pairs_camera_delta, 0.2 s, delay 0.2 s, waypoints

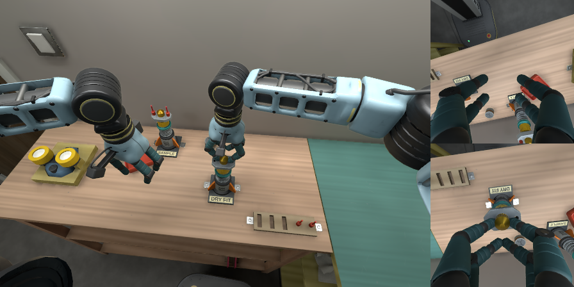R 28 25 555, 0 61 79, -98 -16 12, 19, tips 18 -17 131, 19 18 131, -19 6 127, -19 -6 127. L -182 62 489, 0 61 79, -93 -30 23, 46, tips 19 31 131, 19 -31 131, -19 -31 131, -19 31 131. Base. Camera 1481, 0 -61 -79

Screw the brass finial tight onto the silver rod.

R: position x=+14 y=+11 z=-9 rotation rx=+0.0 ry=+38.6 rz=+50.0 grip=-14 thumb thumb_x=+0 thumb_y=+11 thumb_z=-4 index index_x=+0 index_y=-18 index_z=-7 middle middle_x=+0 middle_y=-4 middle_z=-3 ring ring_x=+0 ring_y=+5 ring_z=-2 | L: position x=+0 y=+1 z=-1 grip=-1 index index_x=+0 index_y=-1 index_z=+0 middle middle_x=+0 middle_y=+0 middle_z=+0 ring ring_x=+0 ring_y=+0 ring_z=+0 | base forward=+0 left=+0 turn_left=+0.0
